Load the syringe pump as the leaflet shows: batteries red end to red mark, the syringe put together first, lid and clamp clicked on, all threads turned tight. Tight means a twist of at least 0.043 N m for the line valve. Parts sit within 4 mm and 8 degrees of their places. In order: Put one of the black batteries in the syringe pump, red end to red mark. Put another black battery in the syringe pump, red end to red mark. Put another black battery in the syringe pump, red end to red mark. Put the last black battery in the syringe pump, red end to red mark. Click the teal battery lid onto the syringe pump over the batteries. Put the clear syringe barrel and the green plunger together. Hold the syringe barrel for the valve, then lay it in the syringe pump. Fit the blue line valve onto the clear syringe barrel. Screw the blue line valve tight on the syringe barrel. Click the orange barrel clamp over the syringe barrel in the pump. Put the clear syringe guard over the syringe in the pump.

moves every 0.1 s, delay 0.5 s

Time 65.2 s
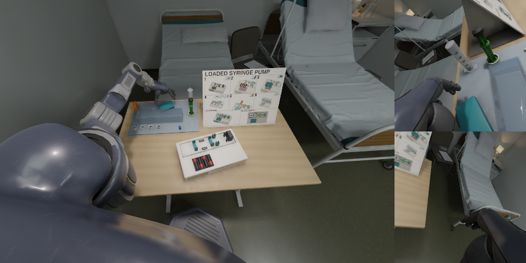C555 R637584258500600500544500590096t515488623i521606624m504606625r487607622l472604602e610586181 L448642408500600499413500450096t515512623i524394624m506393625r490460566l479461560e420586322 E526554

hold
hold
L501499498
hold
L500499499
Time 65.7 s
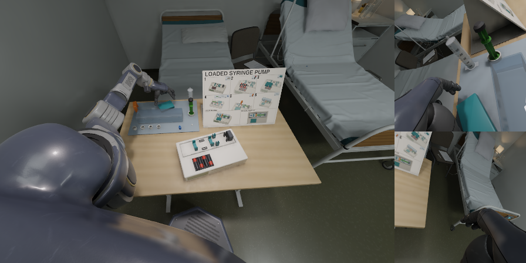C554 R637584258500600500544500590096t515488623i521606624m504606625r487607622l472604602e610586181 L448643409500600500413500450096t515512623i524394624m506393625r490460566l479461560e421586323 E526554

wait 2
L499510498501499500500
L499521498
L499523498
L500518499
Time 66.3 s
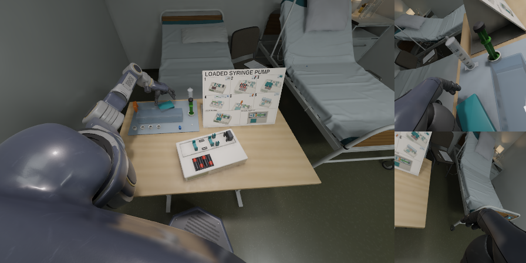C554 R637584258500600500544500590096t515488623i521606624m504606625r487607622l472604602e610586182 L448642409500600500413500450096t515512623i524394624m506393625r490460566l479461560e421586323 E526554

L500510499
hold
hold
hold
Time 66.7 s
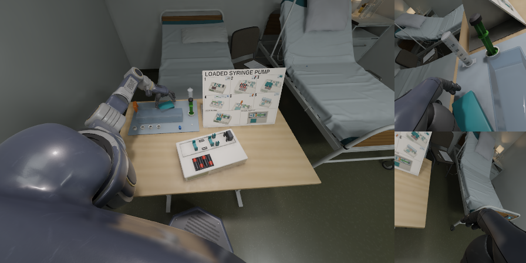C554 R637584258500600500544500590096t515488623i521606624m504606625r487607622l472604602e611586182 L448649409500600500414500449096t515512623i524394624m506393625r490460566l479461560e422589322 E526554

Lt500495501i500504501m500505500
Lt500494501i500505501
Lt500493501i500506501m500505500
Lt500495501i500505500m500505500
Lt500498501i500504500m500505500
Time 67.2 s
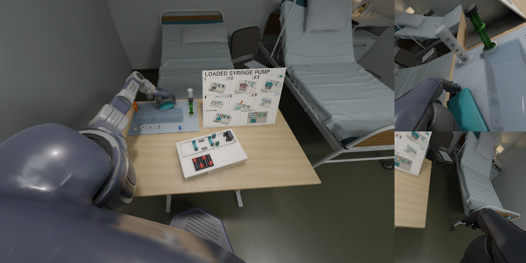C554 R637584258500600500544500590096t515488623i521606624m504606625r487607622l472604602e610586182 L448652409500600500414500449096t515512623i524395624m506393625r490460566l479461560e423590322 E526554

Lt500502500i500499500m500505500
Lt500495502i499504501m500503500
Lt500474504i499514502m500511500r500500498l500500498
Lt501455501i499523501m500520499r500500497l501500497
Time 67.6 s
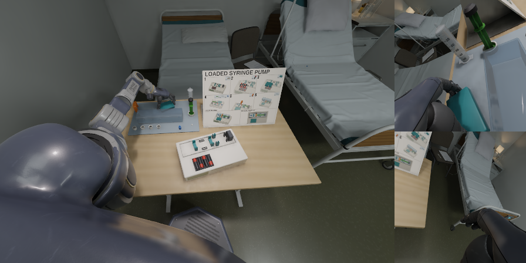C554 R637584258500600500544500590096t515488623i521606624m504606625r487607622l472604602e610586182 L448652409500600500414500449091t515506624i524401625m506400625r490460566l479461560e423590322 E526554

Lt502450498i499525501m500524498
Lt502451497i498525500r500500497l501499497
Lr500500497
Lt502453497r500500497l500500498
